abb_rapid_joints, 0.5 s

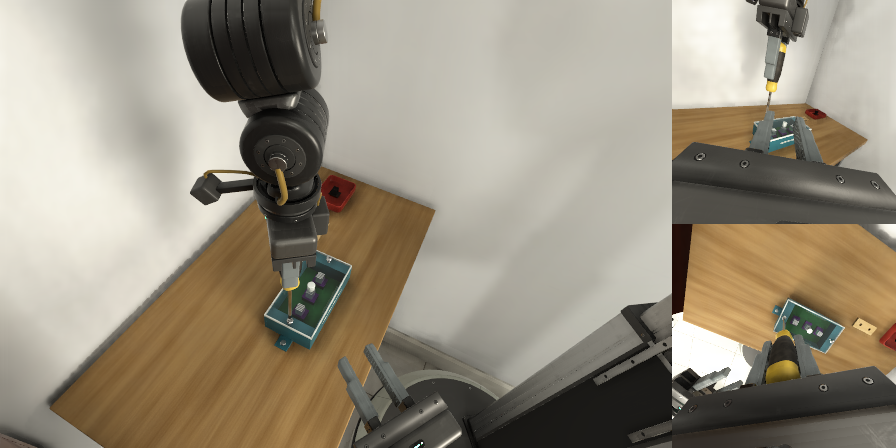R joints 80 24 -122 103 -56 -17 -17, 436 -193 938, 0 0 -100, 8 -100 0, 29. L joints 5 14 -55 73 -17 28 5, 355 -73 896, 34 -94 0, -94 -34 0, 28. Torso joints 944. Camera 450 83 1326, -17 -66 -73, -98 15 10
T_ROB_R: MoveAbsJ [80.3,23.6,-122.1,103.0,-56.4,-16.6,-17.3], vmax, fine, tool0;
T_ROB_R: g_MoveTo 29.0;
T_ROB_L: MoveAbsJ [5.3,14.3,-54.8,72.6,-16.6,28.4,4.9], vmax, fine, tool0;
T_ROB_L: g_MoveTo 27.8;
Set_torso [944.4];

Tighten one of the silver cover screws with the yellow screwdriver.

T_ROB_R: MoveAbsJ [82.1,22.1,-125.5,103.5,-53.7,-15.7,-83.5], vmax, fine, tool0;
T_ROB_R: g_MoveTo 0.1;
T_ROB_L: MoveAbsJ [5.4,14.3,-54.8,72.4,-16.6,28.5,4.8], vmax, fine, tool0;
